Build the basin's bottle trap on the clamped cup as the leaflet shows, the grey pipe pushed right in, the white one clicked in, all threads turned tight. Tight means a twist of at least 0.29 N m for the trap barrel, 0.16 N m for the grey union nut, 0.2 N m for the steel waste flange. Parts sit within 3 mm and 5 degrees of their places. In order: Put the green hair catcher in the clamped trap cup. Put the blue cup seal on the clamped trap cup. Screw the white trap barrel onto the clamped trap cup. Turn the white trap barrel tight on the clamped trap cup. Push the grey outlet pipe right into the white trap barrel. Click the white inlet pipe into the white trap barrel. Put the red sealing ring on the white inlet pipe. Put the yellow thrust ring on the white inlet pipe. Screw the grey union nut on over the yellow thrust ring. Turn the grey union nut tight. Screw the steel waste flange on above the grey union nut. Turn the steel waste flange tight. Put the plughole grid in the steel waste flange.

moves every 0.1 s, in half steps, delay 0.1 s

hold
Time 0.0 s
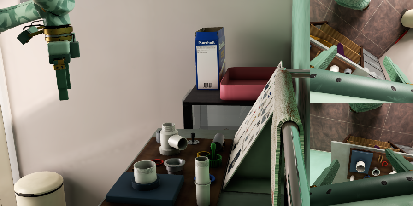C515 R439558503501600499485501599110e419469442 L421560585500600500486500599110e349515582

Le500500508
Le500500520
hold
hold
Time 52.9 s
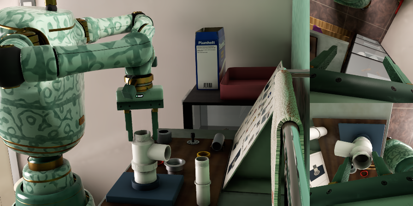C515 R484589498500600500400500491050e415534474 L484593647500600500514500599110e477534720

R498500500500382500500
R498500500500384500500
R498498500500386500500
R500498500500384500500
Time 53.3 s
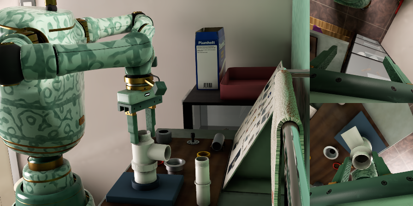C515 R484589498500600500443500418050e415534474 L484593647500600500514500599110e477534720

R500500500500384500500e500490500
R498500500500382500500
R498498500500384500500
R498498500500382500500
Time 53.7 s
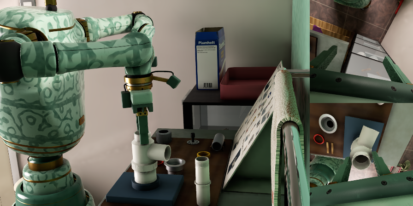C515 R484589498500600499524499403050e415532474 L484593647500600500514500599110e477534720

R500498500500382500500
R498500500500382500500
R498500500500382502500e502488500
R498498500500384502500
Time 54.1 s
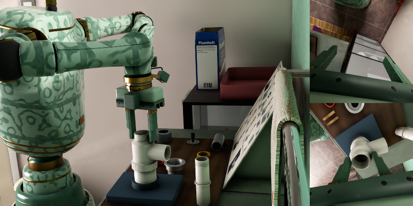C515 R484589498500600499594499467050e415531474 L484593647500600500514500599110e477534720

R500498500500384500500
R498500500500384500500
R498500500500384500500
R498498500500400502500
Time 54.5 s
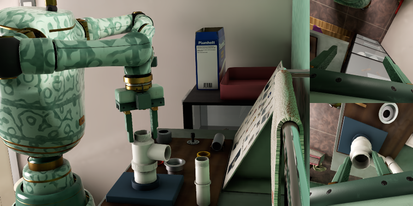C515 R484589498500600499592500540050e415530474 L484593647500600500514500599110e477534720

R500498500500428502500
R500498500500458500500
hold
R498500500500496500481
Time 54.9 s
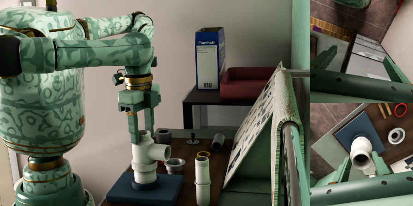C515 R484589498500600500557500583050e415530474 L484593647500600500514500599110e477534720

hold
hold
hold
R500500500500512500500
